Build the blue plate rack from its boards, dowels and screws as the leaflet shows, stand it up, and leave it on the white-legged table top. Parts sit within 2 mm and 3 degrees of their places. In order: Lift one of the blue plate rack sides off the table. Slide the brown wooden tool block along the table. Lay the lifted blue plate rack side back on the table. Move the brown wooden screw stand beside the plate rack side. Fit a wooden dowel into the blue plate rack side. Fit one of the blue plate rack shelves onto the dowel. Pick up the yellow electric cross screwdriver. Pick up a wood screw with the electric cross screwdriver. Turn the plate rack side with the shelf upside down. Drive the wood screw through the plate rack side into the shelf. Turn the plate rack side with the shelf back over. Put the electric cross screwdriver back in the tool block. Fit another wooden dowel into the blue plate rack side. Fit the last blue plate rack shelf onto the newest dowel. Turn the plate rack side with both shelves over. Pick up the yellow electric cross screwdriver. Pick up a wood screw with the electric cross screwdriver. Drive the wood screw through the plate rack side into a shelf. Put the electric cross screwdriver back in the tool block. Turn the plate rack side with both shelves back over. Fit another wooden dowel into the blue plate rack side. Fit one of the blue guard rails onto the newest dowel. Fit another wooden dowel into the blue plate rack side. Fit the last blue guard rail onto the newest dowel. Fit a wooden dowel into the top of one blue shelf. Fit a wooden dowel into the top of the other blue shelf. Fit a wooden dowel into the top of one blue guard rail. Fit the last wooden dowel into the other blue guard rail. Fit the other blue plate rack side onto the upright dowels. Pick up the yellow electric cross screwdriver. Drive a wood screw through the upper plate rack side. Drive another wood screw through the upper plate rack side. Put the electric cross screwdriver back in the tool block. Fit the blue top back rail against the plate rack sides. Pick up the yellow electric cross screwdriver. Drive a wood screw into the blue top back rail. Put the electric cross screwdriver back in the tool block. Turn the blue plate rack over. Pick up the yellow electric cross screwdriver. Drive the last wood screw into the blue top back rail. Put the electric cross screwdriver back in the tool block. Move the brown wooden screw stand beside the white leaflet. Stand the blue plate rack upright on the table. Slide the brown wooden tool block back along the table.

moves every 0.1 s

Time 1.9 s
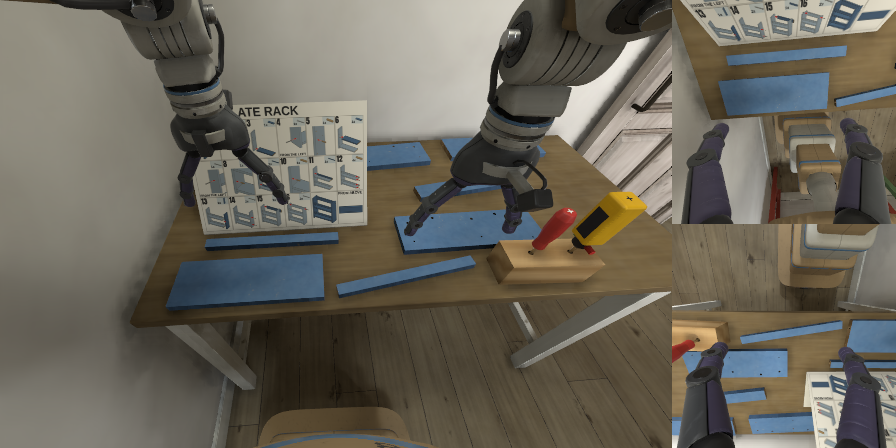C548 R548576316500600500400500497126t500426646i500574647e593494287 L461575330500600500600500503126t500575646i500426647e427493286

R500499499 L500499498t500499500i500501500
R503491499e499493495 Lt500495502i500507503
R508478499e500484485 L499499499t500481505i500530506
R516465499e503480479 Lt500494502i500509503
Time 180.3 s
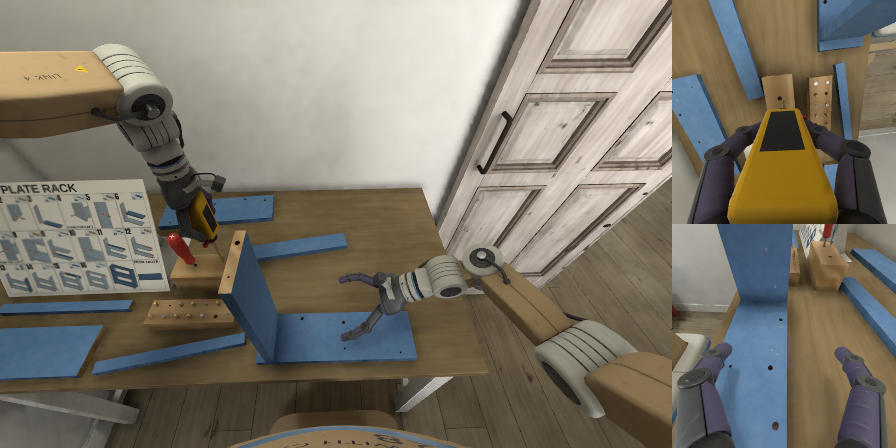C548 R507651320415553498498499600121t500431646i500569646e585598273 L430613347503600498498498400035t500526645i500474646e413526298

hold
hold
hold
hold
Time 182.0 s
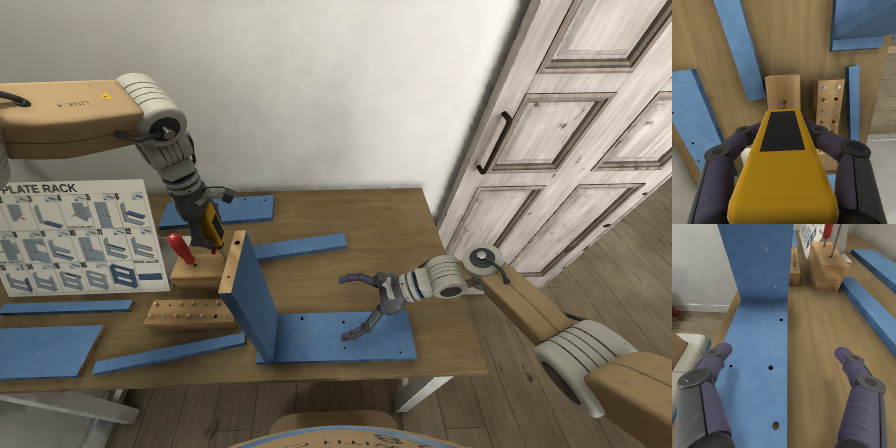C548 R507651320415553498498499600121t500431646i500569646e585598274 L431621349501600500501500400035t500526645i500474646e414531300

L500520498
L500528498
L499534498
L498500503500500499500
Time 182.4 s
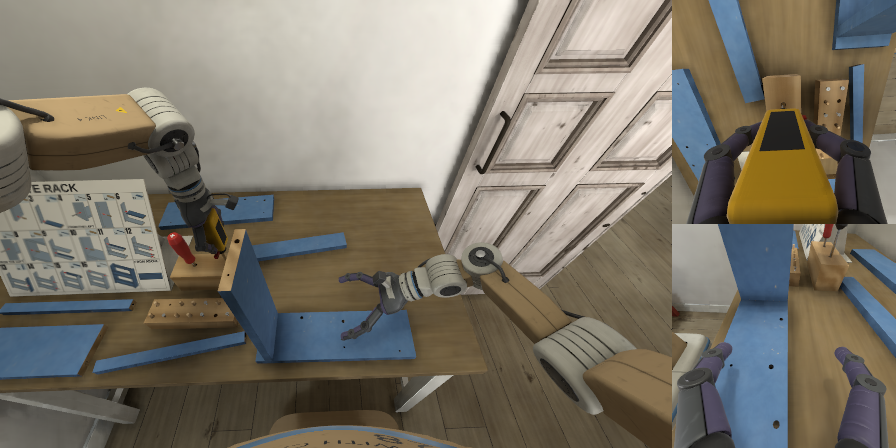C548 R507651321415553498498500600121t500431646i500569646e585598275 L431626349500600499501499400035t500526645i500474646e416534301

hold
hold
hold
hold
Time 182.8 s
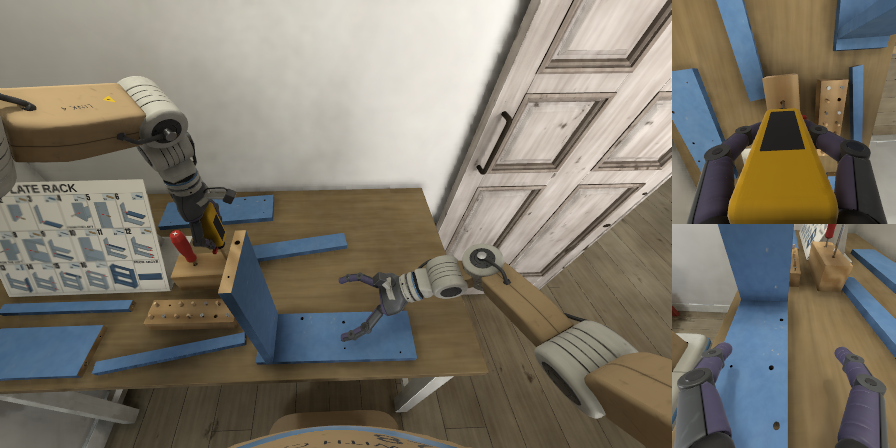C548 R507651320415553498498499600121t500431646i500569646e585598274 L431622350501600501501501400035t500525645i500474646e415532300

hold
hold
L500499498
L500501499
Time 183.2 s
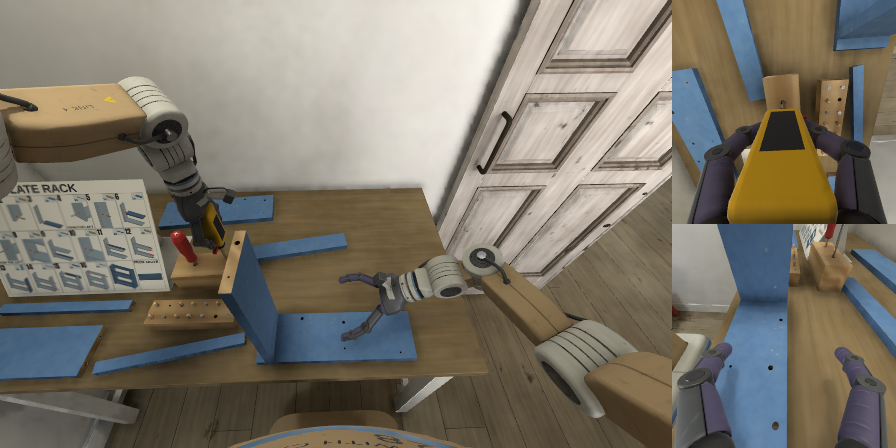C548 R507651320415553498498499600121t500431646i500569646e585598274 L431622350501600500501500400035t500525645i500474646e415532300

L500503499
L500504499
L500505498
L500505498
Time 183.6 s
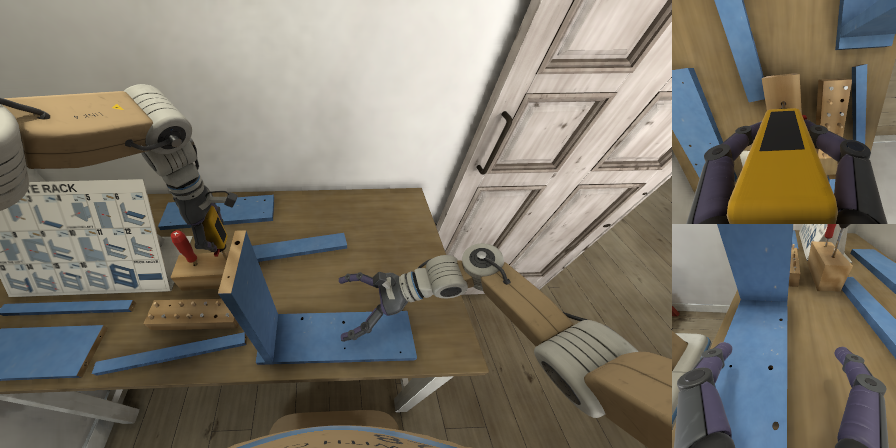C548 R507651320415553498498499600121t500431646i500569646e585598274 L431625350501600500501500400035t500526645i500474646e416534300

hold
hold
L501498497
hold
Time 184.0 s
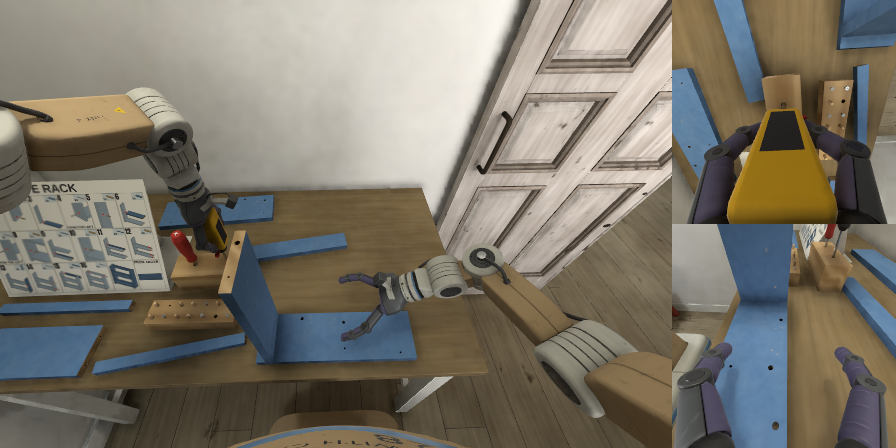C548 R507651320415553498498499600121t500431646i500569646e585598274 L431626350501600500501500400035t500526645i500474646e416535300

L500499498
L500504498
L500510498
L500512498
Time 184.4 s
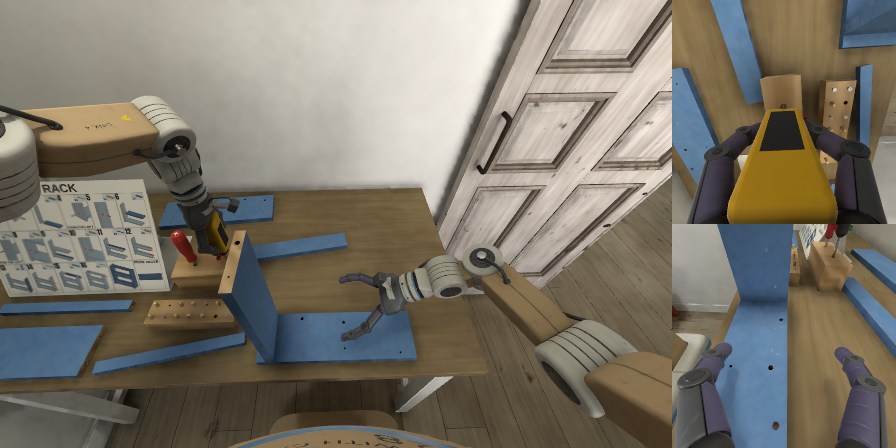C548 R507651320415553498498499600121t500431646i500569646e585598274 L431629350501600500501500400035t500526645i500474646e417537301

L500510498
L500508497
L500504498
L500501498
